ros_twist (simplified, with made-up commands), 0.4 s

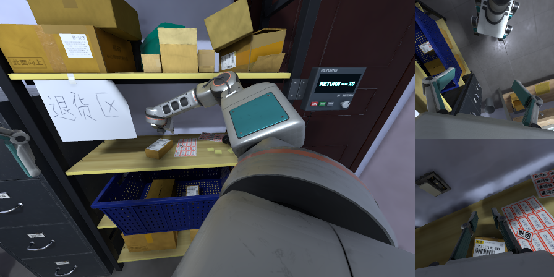R 701 -665 86, 44 -65 -62, -88 -44 -16, 40. L 419 -19 284, 0 0 -100, 0 100 0, 144. Camera 93 -80 433, 43 -78 -45, -88 -48 0

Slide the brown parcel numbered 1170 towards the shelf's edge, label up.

right_twist: {linear: {x: -0.021, y: 0.005, z: 0.002}, angular: {x: 0.02, y: -0.02, z: -0.07}}
right_gripper: {position: 0.040}
left_twist: {linear: {x: 0.000, y: 0.000, z: 0.000}, angular: {x: 0.00, y: 0.00, z: 0.00}}
left_gripper: {position: 0.144}
